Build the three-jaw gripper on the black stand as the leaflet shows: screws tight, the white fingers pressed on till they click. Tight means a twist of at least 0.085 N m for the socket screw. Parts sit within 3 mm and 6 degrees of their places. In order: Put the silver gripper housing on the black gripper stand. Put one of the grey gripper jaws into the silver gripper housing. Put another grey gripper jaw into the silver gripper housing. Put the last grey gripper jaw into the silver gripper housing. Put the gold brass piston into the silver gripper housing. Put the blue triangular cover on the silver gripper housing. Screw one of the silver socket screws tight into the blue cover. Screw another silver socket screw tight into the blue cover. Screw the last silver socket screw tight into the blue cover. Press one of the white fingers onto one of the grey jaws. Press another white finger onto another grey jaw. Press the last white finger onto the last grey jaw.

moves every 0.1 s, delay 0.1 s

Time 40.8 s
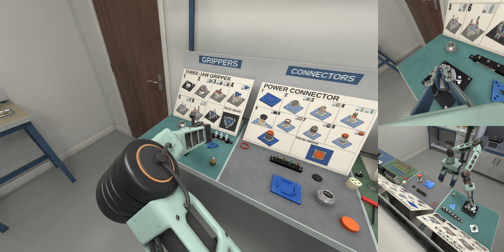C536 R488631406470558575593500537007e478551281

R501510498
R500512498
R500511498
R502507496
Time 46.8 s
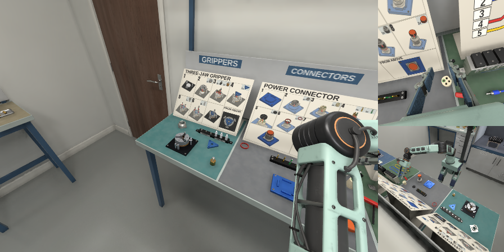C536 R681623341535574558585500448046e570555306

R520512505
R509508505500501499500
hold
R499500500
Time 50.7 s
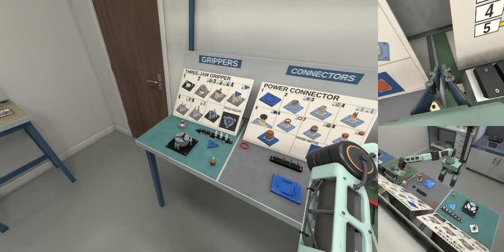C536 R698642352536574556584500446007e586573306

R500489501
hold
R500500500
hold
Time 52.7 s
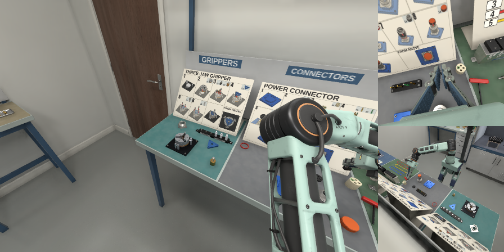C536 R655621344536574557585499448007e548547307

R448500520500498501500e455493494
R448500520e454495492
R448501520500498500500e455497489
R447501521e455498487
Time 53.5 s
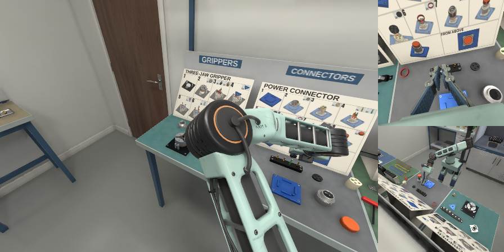C536 R610622361533574559587500451007e508544299

R447501520500498500500e464505481
R447502520e466506480
R447501520e468507479
R448500520500498501500e471509481
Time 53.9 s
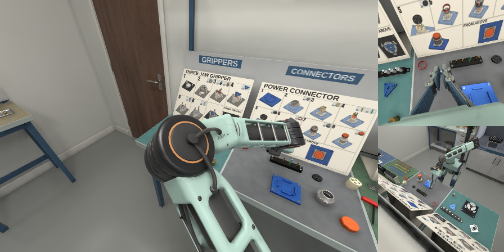C536 R587623370532574559588499453007e491546290

R447501520
R447501520501498501500
R447501520501498500500
R447501520500498500500e476517485
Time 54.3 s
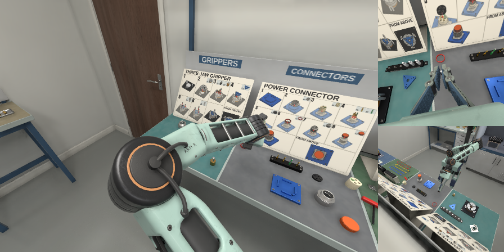C536 R564623378530574560589500455007e479550282

R447501519e477521487
R447501519500498500500e480520488
R447501519
R447501520500498501500
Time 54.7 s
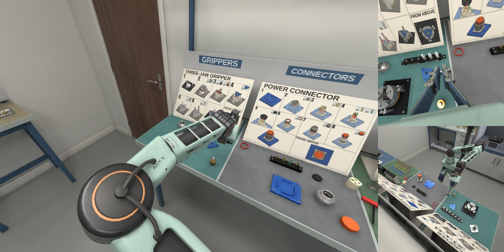C536 R541624387530574560590499456007e469558276

R448501519
R447501519500498500500
R448501519501498500500
R447501519e492523501
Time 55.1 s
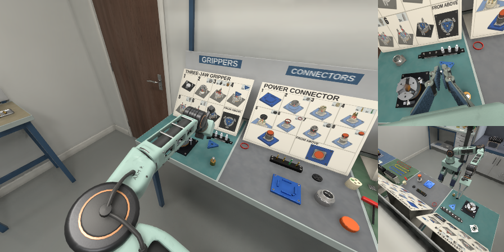C536 R519624396529574560591499458007e463567273

R448501519500498501500e494524503
R448503519500498500500e497521506
R452505518
R458509515501498500500
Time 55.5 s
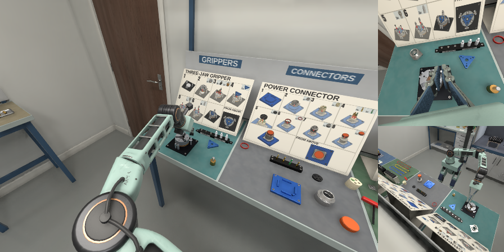C536 R497625404528574561591499459007e461577275

R471514511
R483517506500499501500
R493512502500499501500
hold
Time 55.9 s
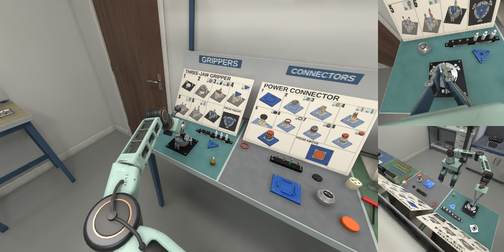C536 R486630408527574562592500460007e461584277

hold
hold
hold
R500505500500501500500
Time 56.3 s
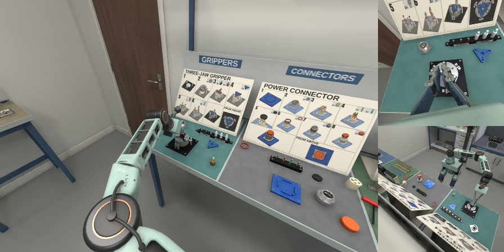C536 R486631408526574562592500461007e461584277

R500511500
R497511501500501500500
R494508500
R492504500
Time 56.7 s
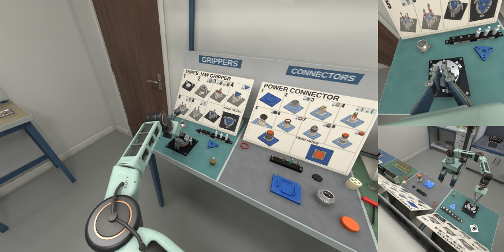C536 R485634409527574561591500460007e461586278

R490501500
R489500500
R489501500
R492502500
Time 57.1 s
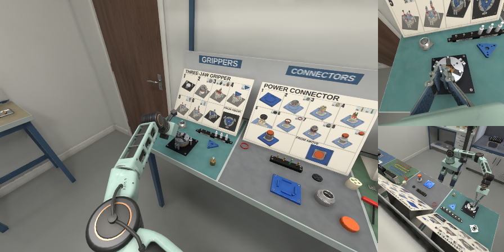C536 R481635409527574561591500459007e460587278

R495503500
hold
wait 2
R499501500
R499500500500500500514
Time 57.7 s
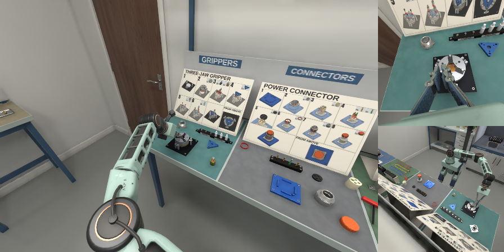C536 R479636409527574562591500460007e460588278

R499500500500500500511
hold
hold
hold
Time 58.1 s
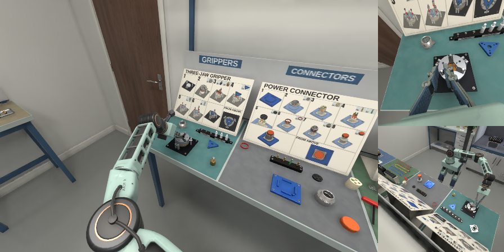C536 R479636409527574562592500460018e460588278

hold
R498493491
R498487481500498500500
R506484472501493500500
R515487470502490499500e488478463
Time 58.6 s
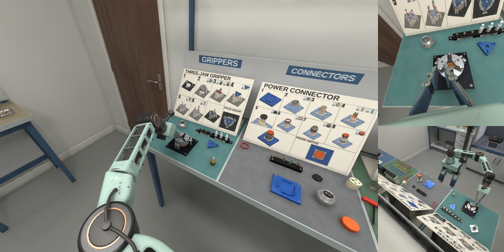C536 R478633405526574562592500461018e458586273

R513493478e491497476
Re494522494
Re496538504
R500501501e498538505
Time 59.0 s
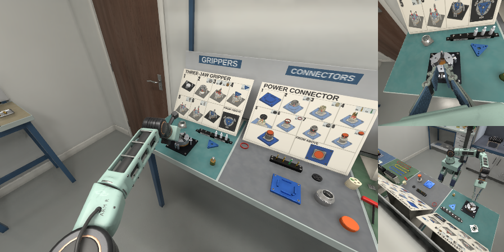C536 R482629396521572566595500470018e454584263

R500501499500499500500e500536507
hold
R499501500
R499501500
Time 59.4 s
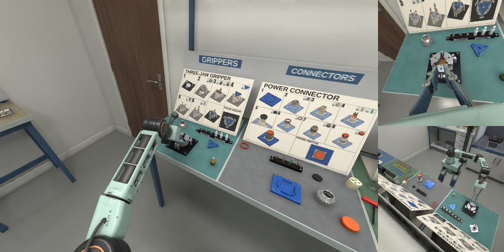C536 R483630396521572566595500470018e454598265

R505501495500497500532
R518499483501491499500
R531497474503486499500
R537499472504483499500
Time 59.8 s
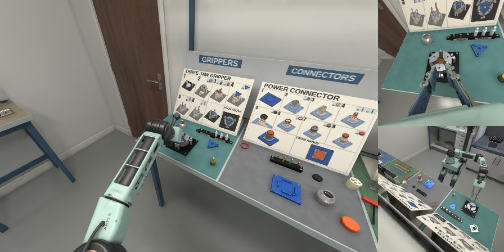C536 R486630393517572567597500476032e453597261

R496501501500500500500
hold
R497499499
hold
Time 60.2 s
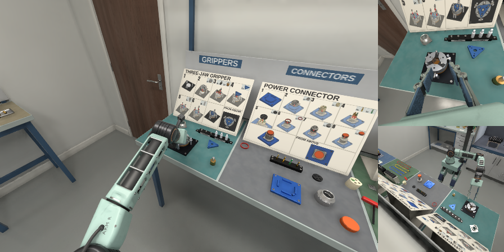C536 R488630392516571568597500477050e452596261

hold
R500500500500500500500
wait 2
R504499499501496500500
R508498498501491500500
R499500500500500500500
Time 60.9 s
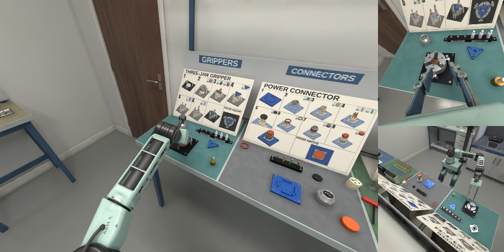C536 R489630392515571569598500478050e452596261

hold
hold
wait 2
R510498502501496500500
R520497504501491500500
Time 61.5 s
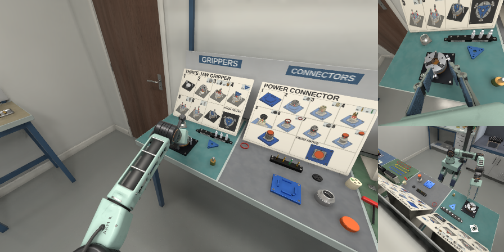C536 R489630392516571569598500478050e452596261

R531497507501487500500
R534497507501485500500e510487524
R539496507501484500500e514489531
R539496505502483500500e518488535
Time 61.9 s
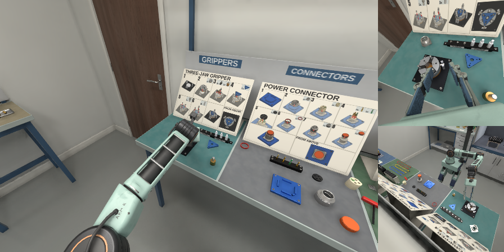C536 R501629394503570571600500495050e455590268

R541497498502482500500e520488535
R540497489503482500500
R536498477504484500500
R531500467504485501500e516492521
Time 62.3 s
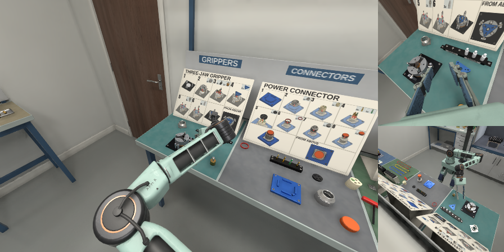C536 R518627393484567572598500521050e464585283

R525502457503487501500
R520504452503489501500
R516506451503491502500
R514508456502492502500e515480511
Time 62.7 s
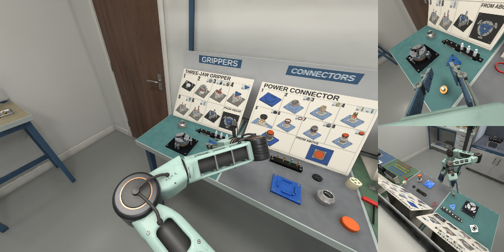C536 R529627376470562573592499539050e469582289

R509513471501494501500e515474508
R504516485500496501500e514479507
R501513494e508490504
hold
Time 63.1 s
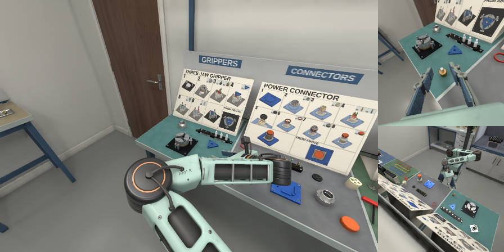C536 R533632362462558572588499547050e475574293

hold
hold
hold
hold
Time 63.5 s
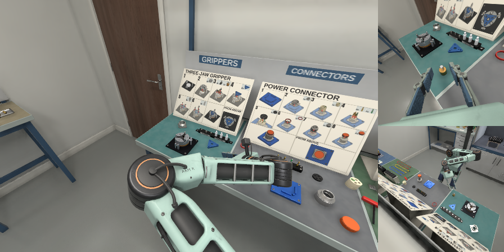C536 R533633362462559571588500548050e476573293

hold
R499501500
hold
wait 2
R496507507500500500476
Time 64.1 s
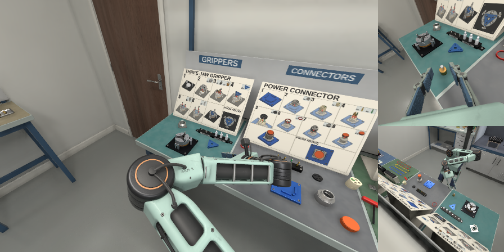C536 R533633362462559571588500547050e475573293

R492514514
R492516514
R494514511
R495512509
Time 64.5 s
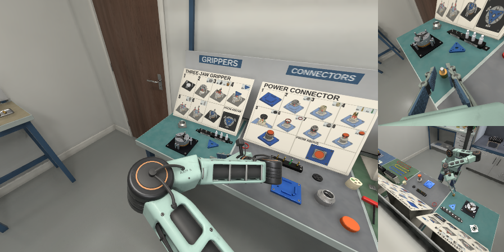C536 R530639367461559571588500548026e475575293

R495511508
R497506505
R500502501
hold
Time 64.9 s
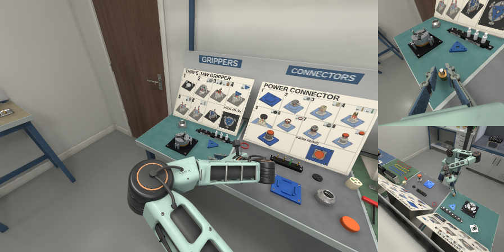C536 R528642369462559571588500548026e474577294

R500500500500500500474
R500500500
hold
hold
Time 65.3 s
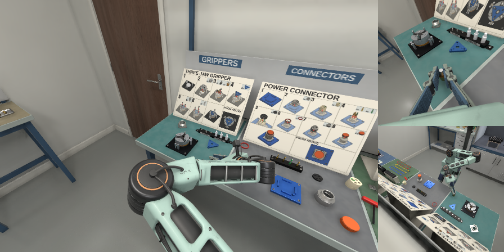C536 R528642369462559571588500548014e474577294

hold
hold
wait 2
R500491500
R500482500
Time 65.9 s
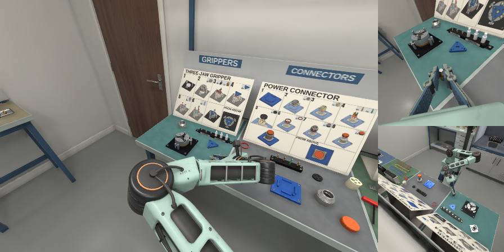C536 R528642369462559571588500547013e474577294

R500478499
R500480500
R500487500
hold
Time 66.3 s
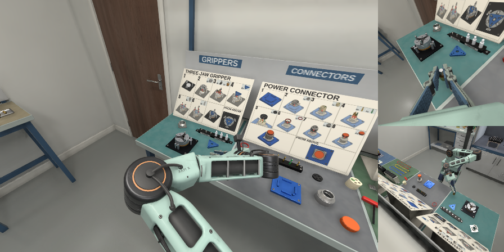C536 R529634369462559571588500547013e474573291

hold
hold
hold
R498488502500499500500e498498498
R494477505500498500500
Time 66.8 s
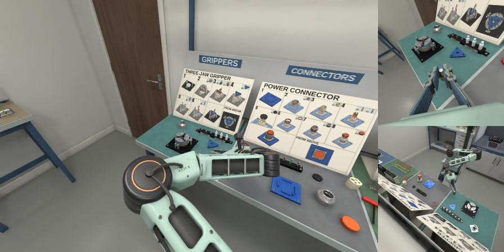C536 R528633369462559571588500548013e474572291

R485473514500495500500
R476475523501493500500
R469482530501491500500
R465489533501490500500e503502504
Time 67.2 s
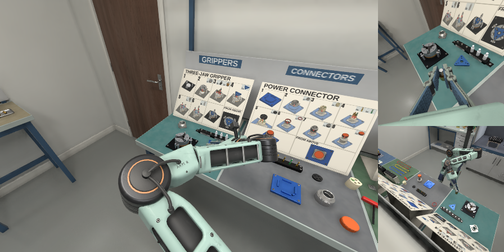C536 R522623375457559568584500554013e474568289

R463494535500489500500e505506509
R462497536500489500500e508507512
R463498536501489501500e510506513
R463500535501489501500e512508515
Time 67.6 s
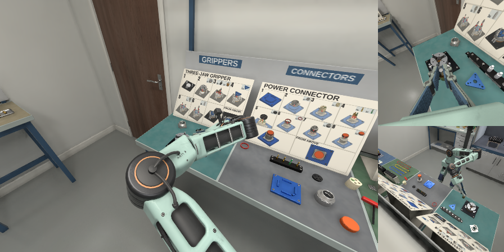C536 R507620391446560559574500567013e477570293

R466503532501490500500
R470507528501492500500
R479512520501495501500
R489515511501497501500
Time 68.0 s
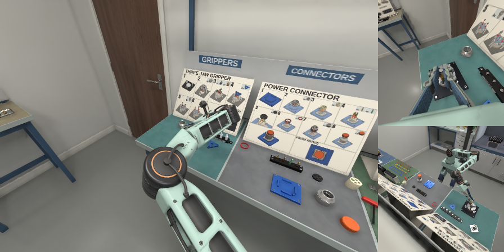C536 R492621405438560551563500578013e482573300

R496511504
hold
R500500500
hold
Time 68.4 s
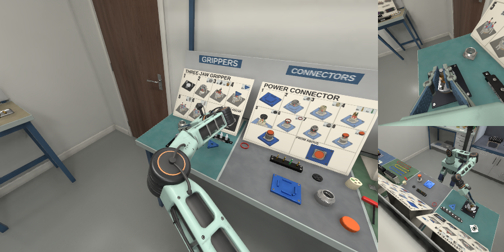C536 R489625408436559550561500579013e484576301

hold
R499503500
R499507500
R499507500
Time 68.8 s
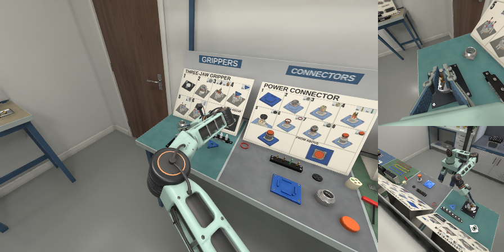C536 R489626408436559550561500579013e483576302

R500504499
R500503499
R500503500
R500502500
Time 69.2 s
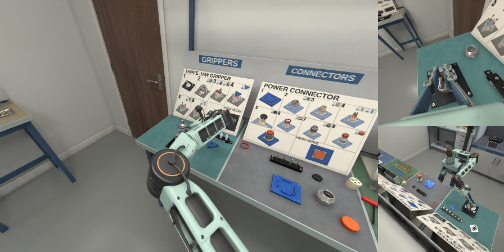C536 R488629408436559550561500579013e483577302

hold
hold
hold
R500505500
R500510500
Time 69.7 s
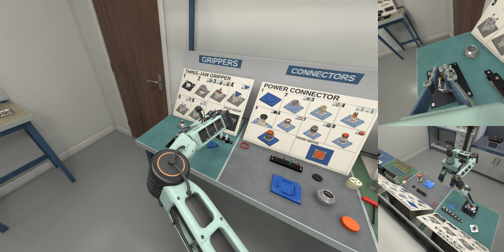C536 R488629408436559550561500579013e483578302

R500512500
R500510500
R500509500
R500506500
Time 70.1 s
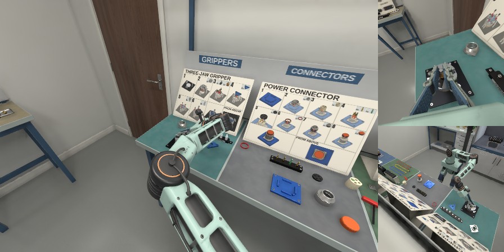C536 R489634408436559550561500579013e483580302

hold
hold
hold
R500501500500500500514
R500501500500500500512e499503500
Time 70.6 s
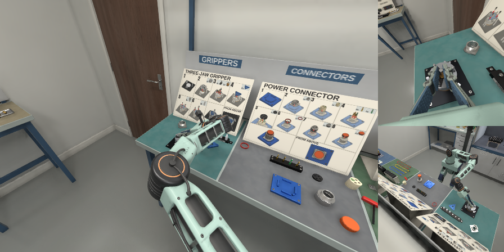C536 R489635408436559550561500579013e483580302

Re499503500
hold
hold
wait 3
R507494495
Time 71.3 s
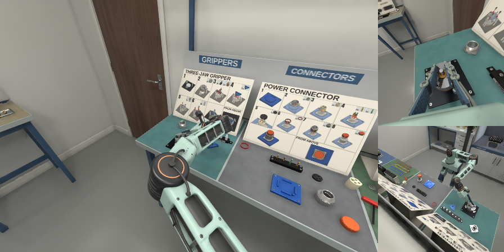C536 R489635408436559550561500579025e483581303

R517487490500502500500
R529485485500506500500
R535487484500511501540e494490492
R539494485501514501540e491496491
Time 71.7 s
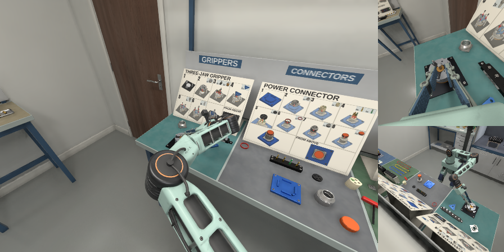C536 R497631403439558554566500575026e482578301

R541500486501516501540
R540504488501517501540
R538506490501517501540
R537507490501518501533
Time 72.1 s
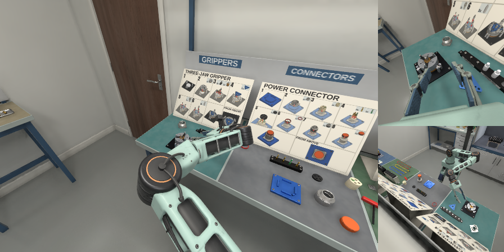C536 R515631397453556568582500557071e479576297

R537508490501518500500
R535508491501517500500e492506494
R531509493501515500500
R523511497500511500500
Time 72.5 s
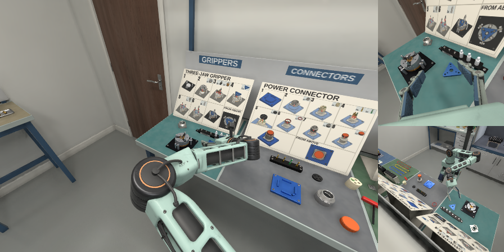C536 R530635393472555579594500534097e476577295

R514511501500507500500
R506507502500504500500
hold
R500500500
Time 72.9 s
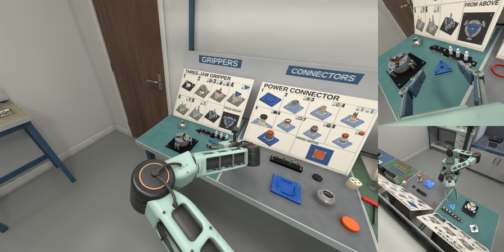C536 R536638392479555581597500525097e475579295

hold
hold
hold
R497509507500500500490
R495519514
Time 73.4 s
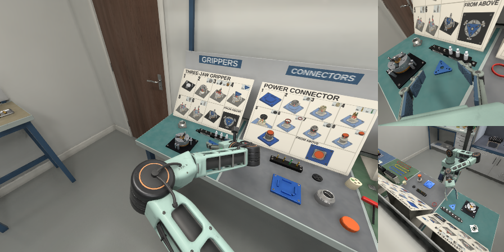C536 R536638392479555581597500525097e475579295

R495524517
R496522515
R497519510
R498515506
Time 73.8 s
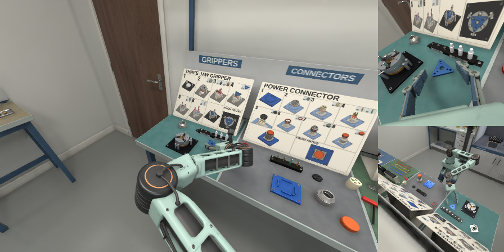C536 R534647399479555581597500525087e476584297

R500508502
hold
R500500500
R500500500500500500460
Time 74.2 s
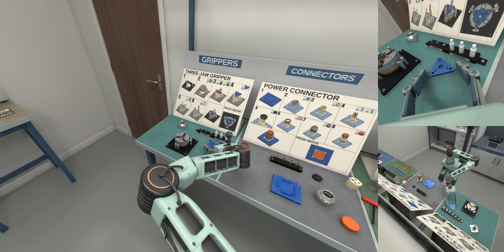C536 R533651401479555581597500524087e477587298

R500500500500500500460
R500500500500500500460
R500501500500500500460
R500501500500500500490
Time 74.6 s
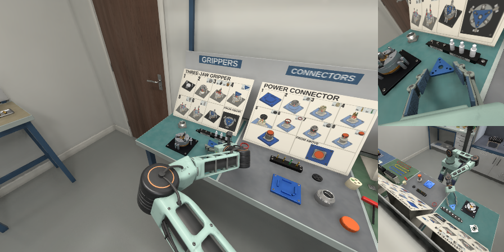C536 R533651401479555581597500525072e477587298

R500501500500500500490
R500501500500500500490
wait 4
R500492500e498499498
R500483500
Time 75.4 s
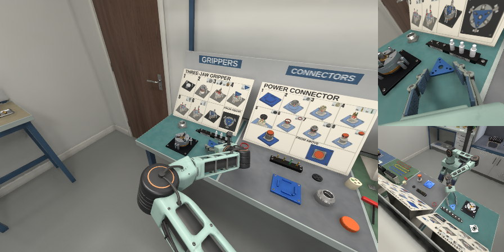C536 R533651401479554581597500525071e477587298

R500477500
R500480500
R500488501
hold
